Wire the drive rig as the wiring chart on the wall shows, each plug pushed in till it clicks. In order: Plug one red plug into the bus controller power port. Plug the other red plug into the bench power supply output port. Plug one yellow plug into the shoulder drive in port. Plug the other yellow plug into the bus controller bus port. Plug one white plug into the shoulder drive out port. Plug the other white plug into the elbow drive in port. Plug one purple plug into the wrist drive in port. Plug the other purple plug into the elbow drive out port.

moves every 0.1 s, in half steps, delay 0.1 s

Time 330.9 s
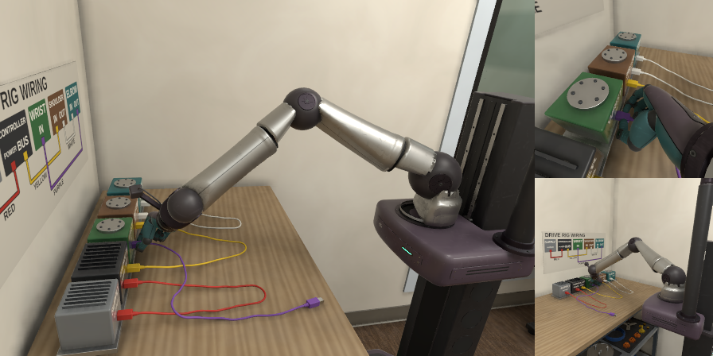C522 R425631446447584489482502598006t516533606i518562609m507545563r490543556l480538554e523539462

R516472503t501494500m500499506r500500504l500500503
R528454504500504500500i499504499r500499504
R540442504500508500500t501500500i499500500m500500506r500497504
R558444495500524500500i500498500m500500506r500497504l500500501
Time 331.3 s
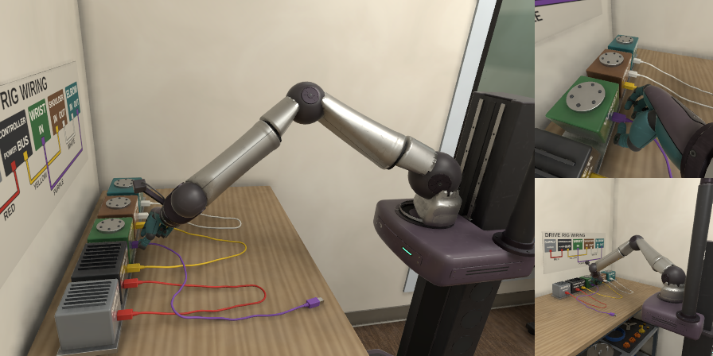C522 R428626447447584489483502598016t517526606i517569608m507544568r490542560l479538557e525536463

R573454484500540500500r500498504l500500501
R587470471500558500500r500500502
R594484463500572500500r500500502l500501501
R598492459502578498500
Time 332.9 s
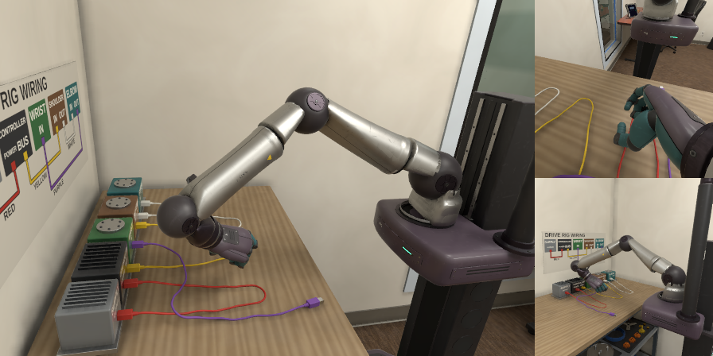C522 R490619425494584554600501508015t517526607i518567608m507544574r490540566l478539559e523537444

R594500461500584498500
R594500463498582498500
R594500463500582498500e508494582
R594500463498584498500e510506608
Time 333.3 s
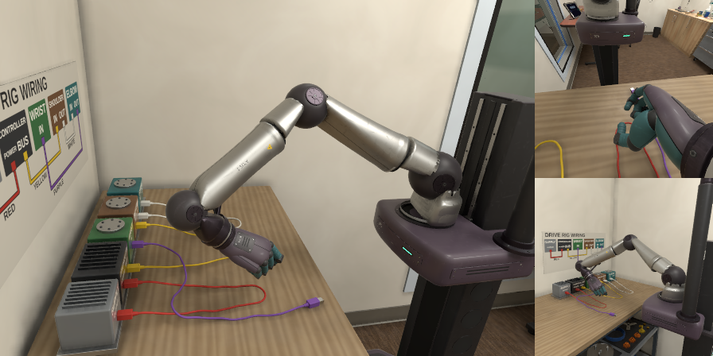C522 R504619420516584552595501468015t517526607i518567608m507544574r490540566l478539559e523535450

R594500463498584498500e513520627
R592502463498584498500e522528639
R590506463498582498500e528538639
R576522468498574498500e527554627
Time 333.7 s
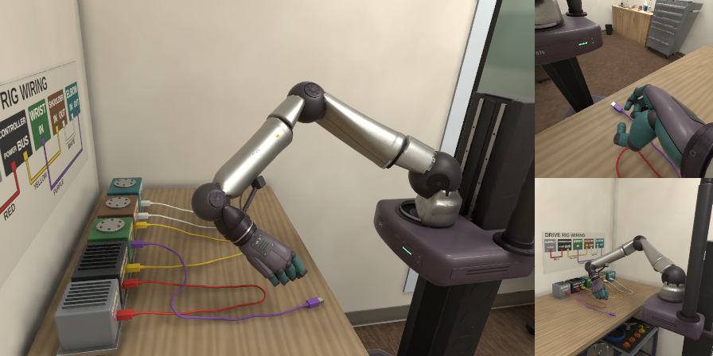C522 R520620413538584539571501430015t517526607i518567608m507544574r490540566l478539559e526536469

R559538471498560500500e520568603
R533550480498540500500e508580574
R511552487e496580540
R500540494e495558522
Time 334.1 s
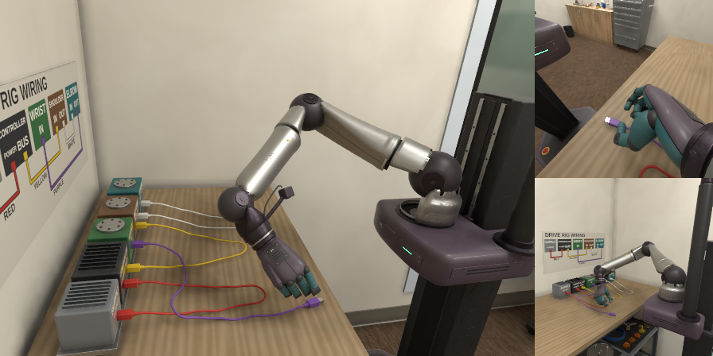C522 R529626408548584525546500411015t517526607i518567608m507544574r490540566l478539559e529546486

hold
hold
hold
hold
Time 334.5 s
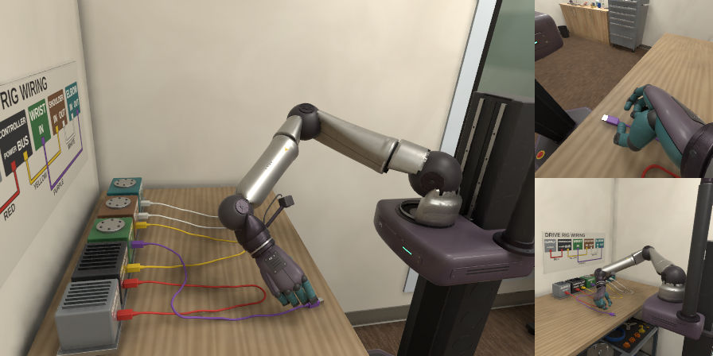C522 R528630408549584524544500410015t517526607i518567608m507544574r490540566l478539559e528553489

R512516505e501524510
R523532509502500498500e501542516
R527542513e501546516
R523540511e503538516
R519532509500498500500e500524506
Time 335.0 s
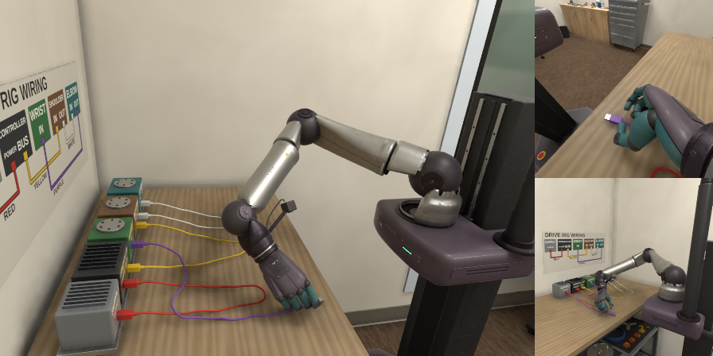C522 R531634409550583524544500410015t517526607i518567608m507544574r490540566l478539559e529558491

R514524505
R508514504
hold
hold
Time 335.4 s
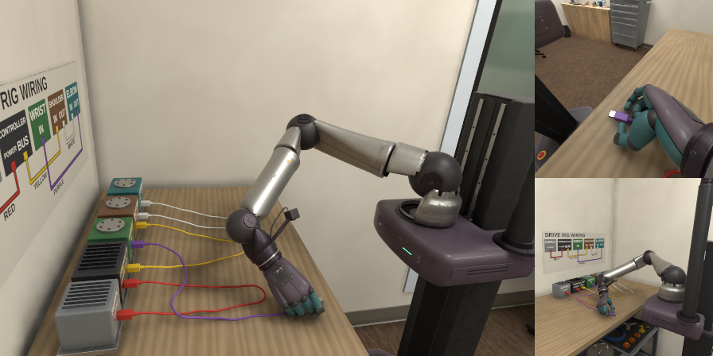C522 R533639410550583525545500410015t517526607i518567608m507544574r490540566l478539559e529561492

R502500500
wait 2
Rt500505500i500495500
hold
Ri501494500
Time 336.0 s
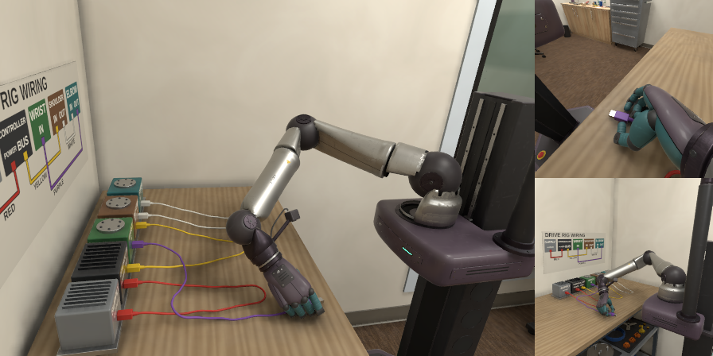C522 R533639410550583525545500410011t517528607i518565608m507544574r490540566l478539559e529561492

Rt501502500i501494500
Rt501502500i501494500
Ri500494500
Rt500507496i501492495m500499499r500500499l501501499
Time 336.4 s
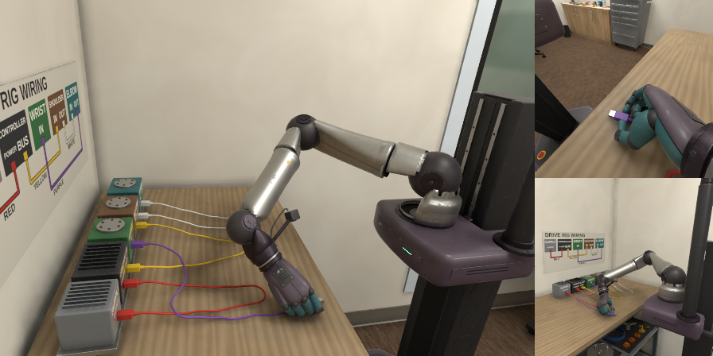C522 R533639410550583525545500410006t518531607i518558609m507544574r490540566l478539559e529561492

Rt501516491i503485489m500500497r500500497l501501498
Rt503523486i505480484l501500497
Ri505479484m500500497r500500497l500500497
Rt503524485i505476482m500500497r500500497
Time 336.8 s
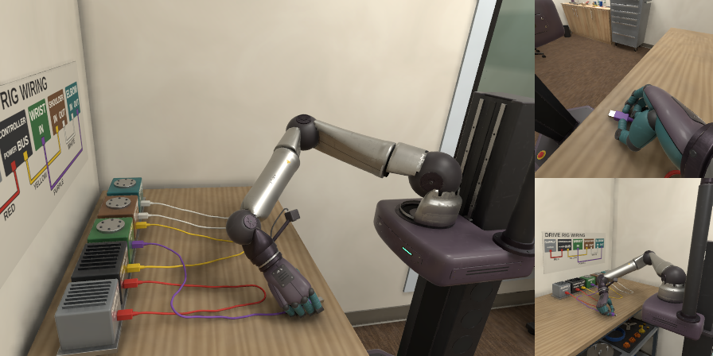C522 R533639410550583525545500410004t518532607i519559609m507544571r490540563l479539557e529561492

Rm500500497l500500498
Rm500500497r500500497l501501498
hold
Rm500500497r499500497l500501498
hold
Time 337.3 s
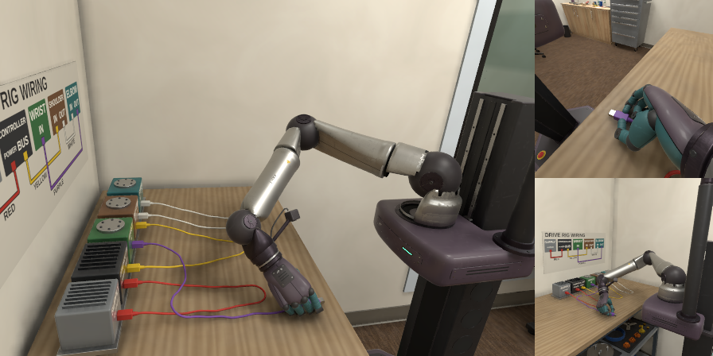C522 R533639410550583525545500410004t519533607i518559609m507544566r490540559l479540553e529561492

Rm500500498r500501498l501498501
Rr500501499
Rm500500499
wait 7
R502486500
R502472502
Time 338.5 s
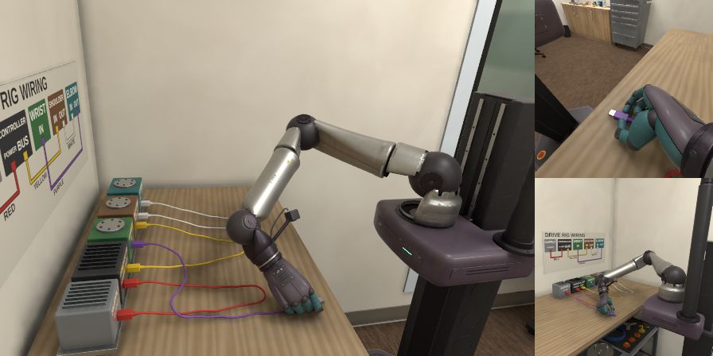C522 R533639410550583525545500410004t519533607i518559609m507544564r490541558l479538554e529561492

R500450502
R496436506500498500500
R481432523500484500500
R462436544500466500500
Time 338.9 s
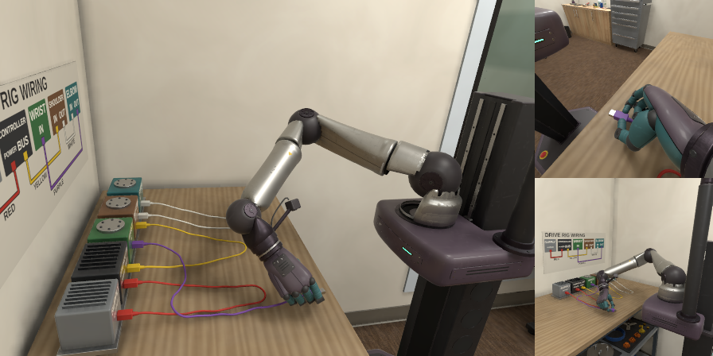C522 R533631410549583525545500411004t519533607i518559609m507544564r490541558l479538554e530557493

R440452567500448500500
R422470584500434500500e478504463
R413484595500426498500e474510455
R411494601502424498500e473512453
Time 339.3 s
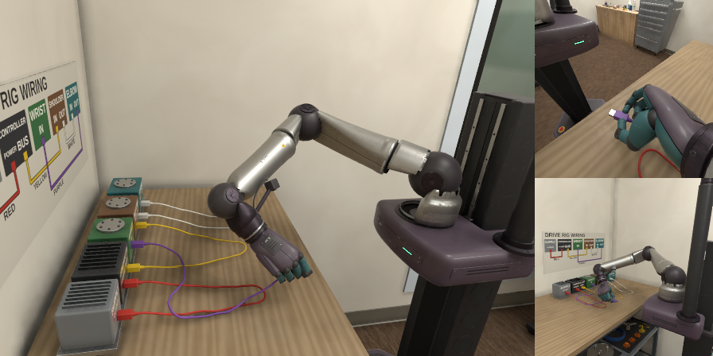C522 R522624422540584537569500427004t519533607i518559609m507544564r490541558l479538554e529554490

R409498601502422500500e477490447
R411500603502422500500e481464439
R409498603502422500500e486440433
R409498603502422500500e494428430
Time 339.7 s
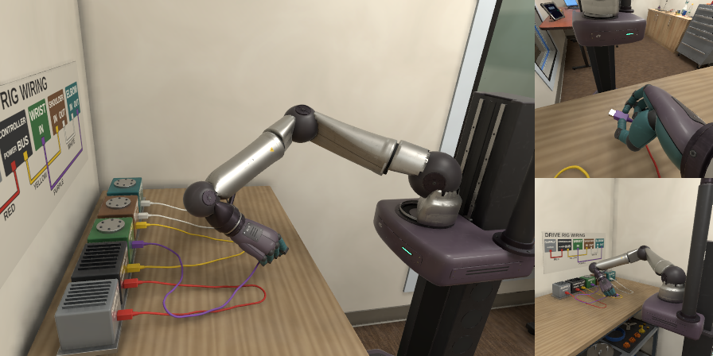C522 R507624439521584550593500463004t519533607i518559609m507544564r490541558l479538554e525553482

R409498603502420500500e500426432
R410498605500420500500e507426436
R408496605500420500500e511428441
R408496607500420502500e514440459
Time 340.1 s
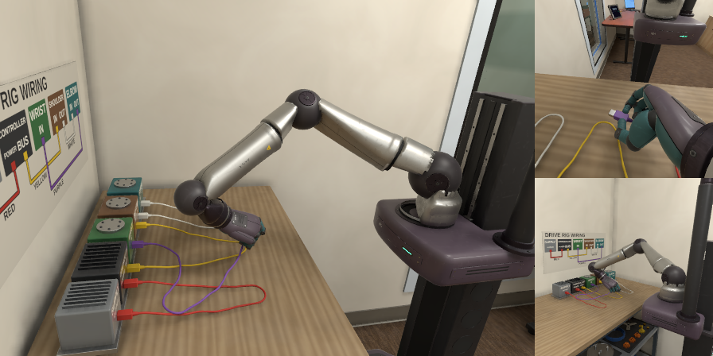C522 R491624456497584554600499506004t519533607i518559609m507544564r490541558l479538554e525541472

R408496607500420502500e515456485
R408498609502420500500
R408498609500420500500
R408498609500422500500
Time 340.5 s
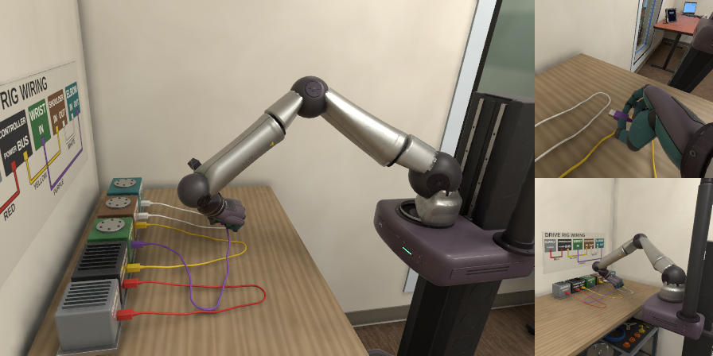C522 R473624475472584546585500552004t519533607i518559609m507544564r490541558l479538554e528532469

R408498609500422502500
R408498607500422502500
R408498607500420502500
R408498607502420500500
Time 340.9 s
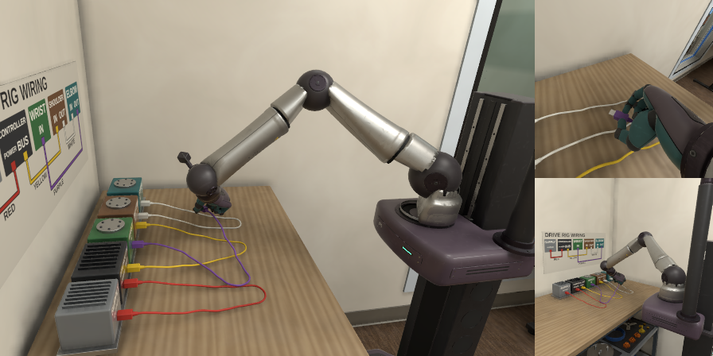C522 R458624490457584532560500580004t519533607i518559609m507544564r490541558l479538554e531530475

R408498607502420500500
R408500607500420502500
R406500607500420502500
R404504605500422502500
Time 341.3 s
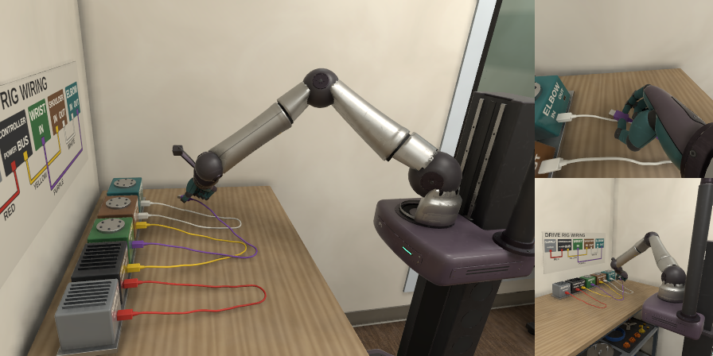C522 R440624508447584507514501599004t519533607i518559609m507544564r490541558l479538554e537530488

R403508593502428502500
R404516577504440502500
R415524549506458504500
R425530522506476504500
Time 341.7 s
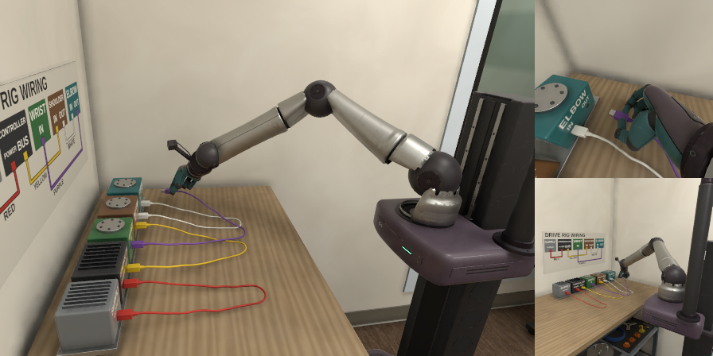C522 R424626521448585489479500598004t519533607i518559609m507544564r490541558l479538554e537542497

R442530503506488504500
R458526494
R476518493
hold
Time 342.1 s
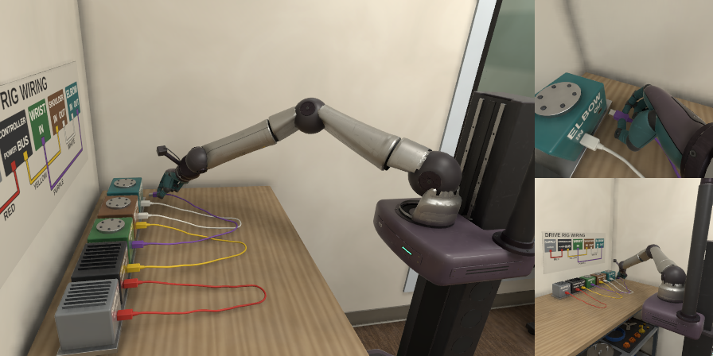C522 R416631521447584489474497597004t519533607i518559609m507544564r490541558l479538554e532551495

hold
hold
hold
R494496496502496502500
R490494495502492502500
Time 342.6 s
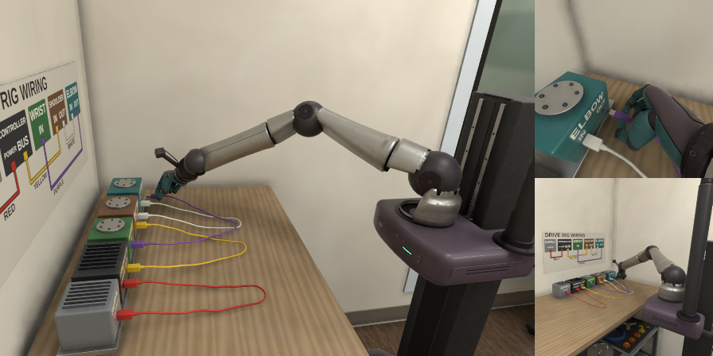C522 R415631521447584489474496596004t519533607i518559609m507544564r490541558l479538554e532552495

R488494493
R490496495
R492498494
R492498496500502500500
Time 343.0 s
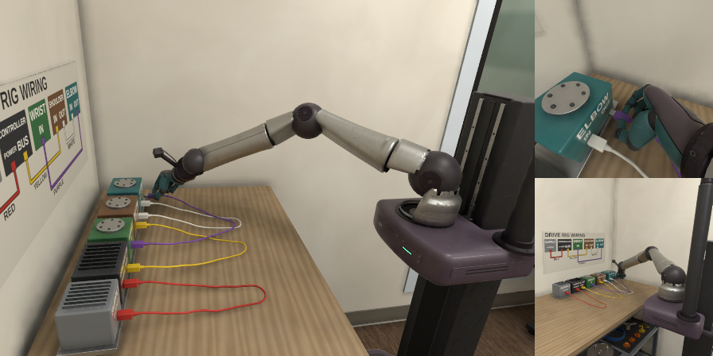C522 R413631520447584488471496596004t519533607i518559609m507544564r490541558l479538554e531553494

R490498495498504498500
R488498493496506498500
R487496491496508498500
R483498487494508500500
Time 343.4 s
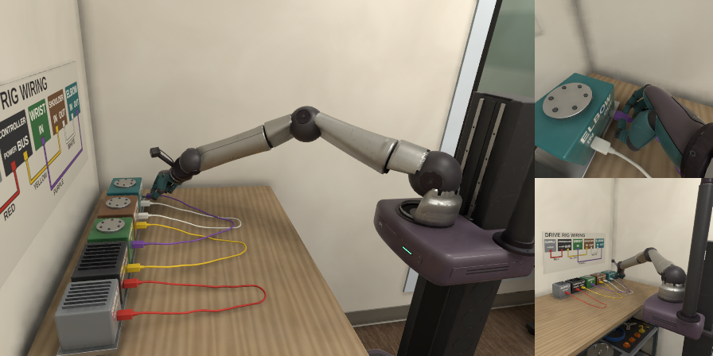C522 R412631520448584488474497597004t518533607i518559609m507544564r490541558l479538554e530556493

R481498485494508500500
R481498485494506500500
R483498485496506500500
R485498487496504500500
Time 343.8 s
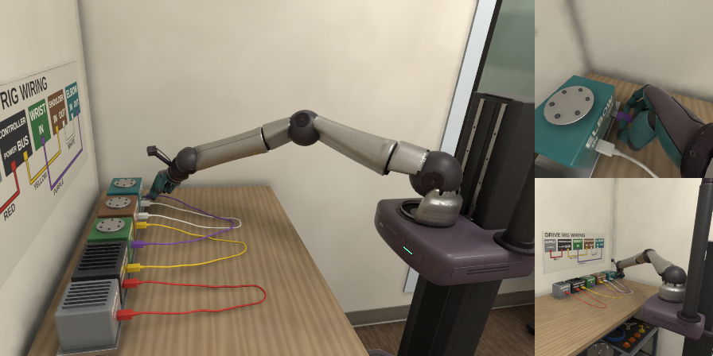C522 R411631520447584488478500598004t516533607i518559609m507544564r490541558l479538554e529558491

R487500487
R487498489
R487498489
R487498489
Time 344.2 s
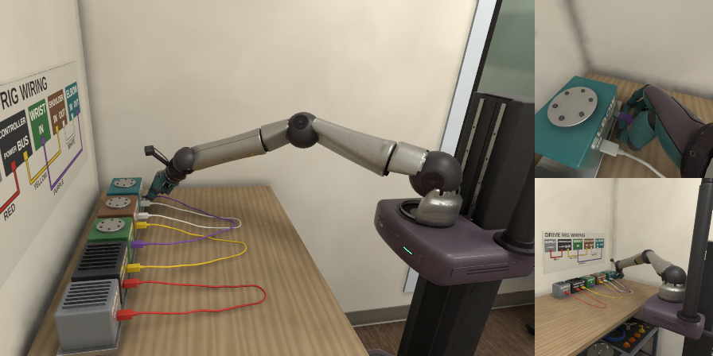C522 R410631519447584488480501598004t517533607i518559609m507544564r490541558l479538554e528559490

R487498489
hold
R487498489
R487498489
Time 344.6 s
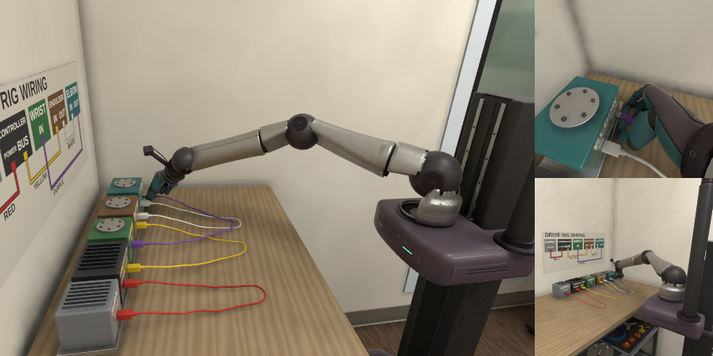C522 R409631519447584488480502598004t517533607i518559609m507544564r490541558l479538554e527560490

R487498489
R487498489
R491500490500500500500
hold
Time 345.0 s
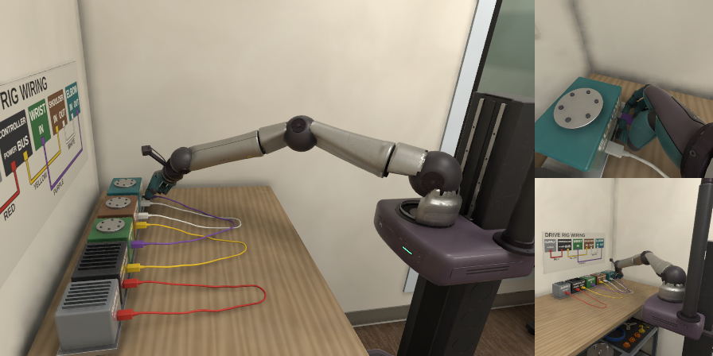C522 R408631518447584488480501598004t517533607i518559609m507544564r490541558l479538554e527561489

R496500492
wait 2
R500500498t502513493i503486492l500499500
R504500502t499500500i500499500l500500501
Rt500498500i500502500l500501500
Rt500495501i499504500l500501500
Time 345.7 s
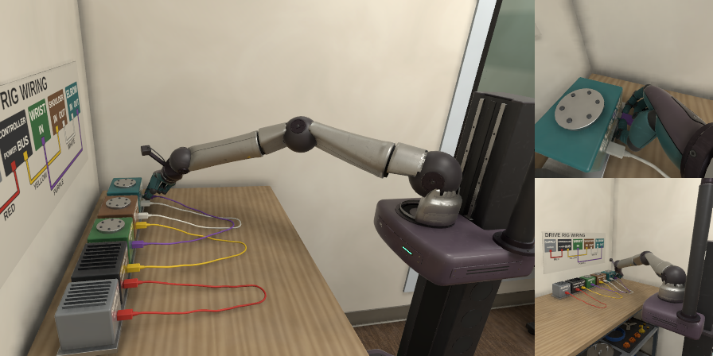C522 R407631518447584488480501598004t517532607i518559609m507544564r490541557l479538554e527561489

Rt500492499i499510499m500500503r500500502l500500501
R504500500t500493499i499508499m500500506r500499504l500500503
Rt500496499i500504499m500499507l501500503
Rm499500506l500501503
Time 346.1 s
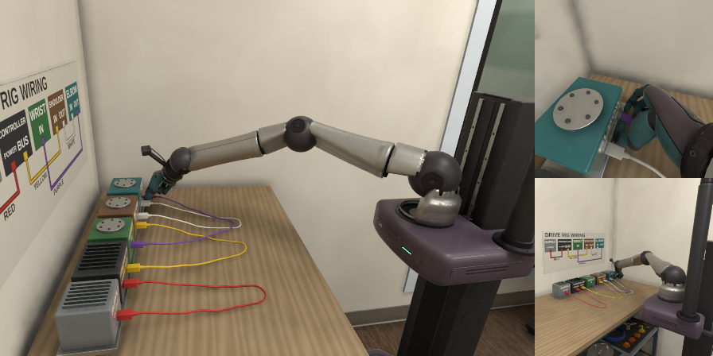C522 R408631519447584488480502598015t517526606i517568608m507544568r490540560l478539556e527561489

Rm499500504r500500502l501500502
Ri500499500m500500503r500500502l500500502
Rm500500502r500500502
Rr500500502
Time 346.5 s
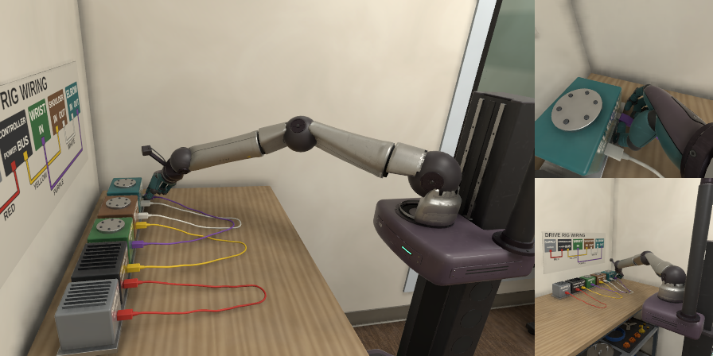C522 R408631519447584488480502598014t518526606i517567608m506543573r490540563l479539559e527561489

Rr500500502
R506498498500496500500m500501501r500500502
R514498499502492500500
R518498499502488502500
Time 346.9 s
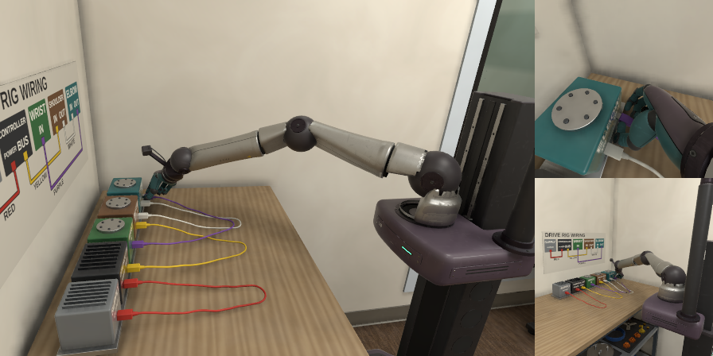C522 R408631519447584487479502598014t518526606i517567608m506544574r490540565l478539559e527561490

R520498499504488502500m500500501
R516496499t499497501
R510496497m500499500
R506498498500498500500t499497501m500500499
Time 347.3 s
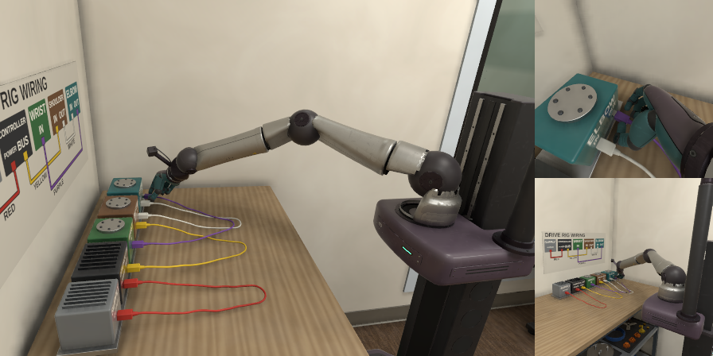C522 R410631519448584486474500597014t517526606i517567608m506544575r490540566l478539559e529558492

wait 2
Rt500499500
hold
Rt501500500
R502496498
hold
R500494498t501500500
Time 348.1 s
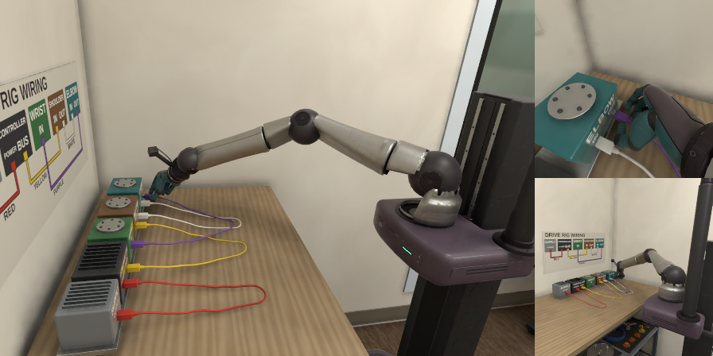C522 R411632519448584485473500596015t516525607i517567608m506544574r490540566l478539559e530557493

Rt502501500
hold
hold
Rt501505500i501495500
hold
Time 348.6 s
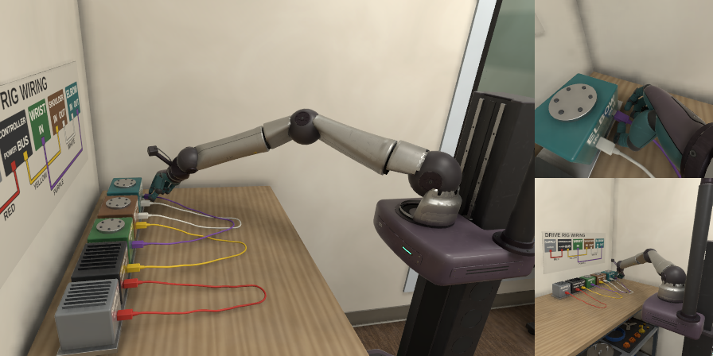C522 R410631519448584485473500596014t517526607i517567608m506544574r490540566l478539559e530557493

Rt500504500i500495500
R504498500i500495500
Rt499497500i500495500
Ri501495500
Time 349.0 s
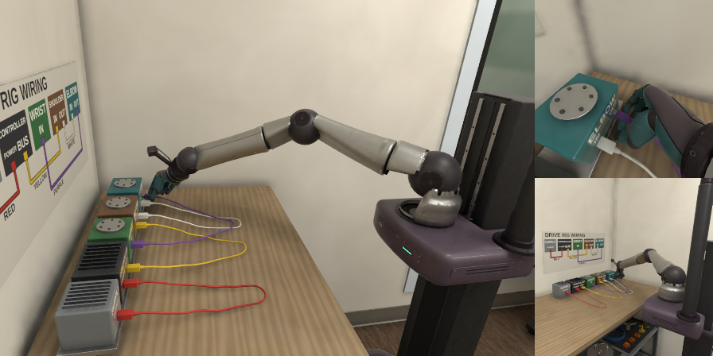C522 R410631519448584485473500596007t518531607i518561608m506544574r490540566l478539559e530557493

Rt500503498i501496498
Rt501514494i502489492m500500498r500500498l501501498
Rt503523489i504482487m500500497r500500497
Rt503523487i505479484m500500497l501500497
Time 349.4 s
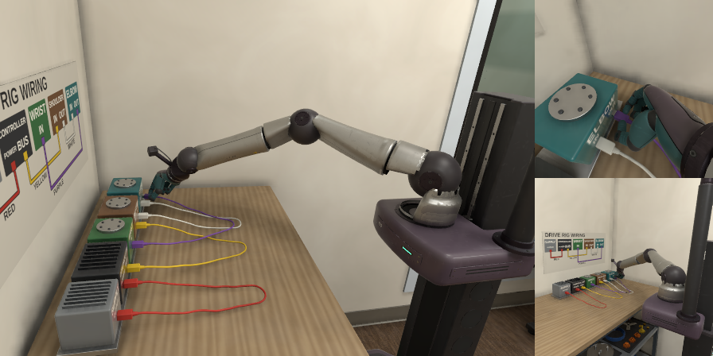C522 R411631519448584485473500596005t517531606i518558608m506544573r490540565l479539559e530557493

Rt503524487i505477484m500500497r500500497l500500498
R502498498t503524486i505477483m500500497r500500497l500500498
Rm500500497l500500498
Ri505476482m500500497r500500497l501501498
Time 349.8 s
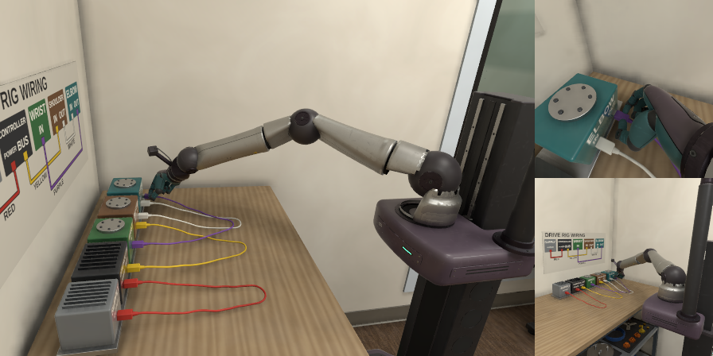C522 R411631519448584485473500596004t517532607i519559609m506544569r490540561l479540555e530557493

hold
Rm500500497r500501497l500501498
hold
Rm500500498l501498501
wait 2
Rl501499501
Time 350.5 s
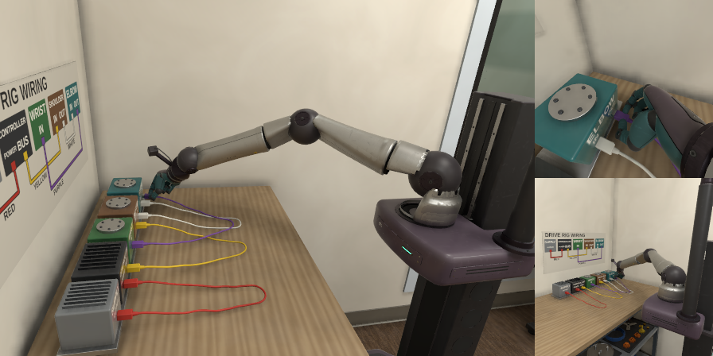C522 R411631519448584485473500596004t517533607i518559609m506544564r491541557l480538554e530557493

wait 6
R498496496500500496500
R496496494499500490500
R494494492497500486500
R491494490497500484500
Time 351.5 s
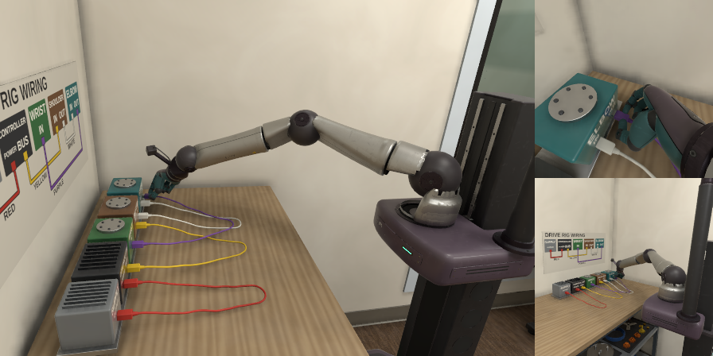C522 R411631519450586485474501596004t517533607i518559609m506544564r491541557l480538554e529558492

R491496486495502488500
R491498482496504492500
R491502484496506496500
R491506488496506498500
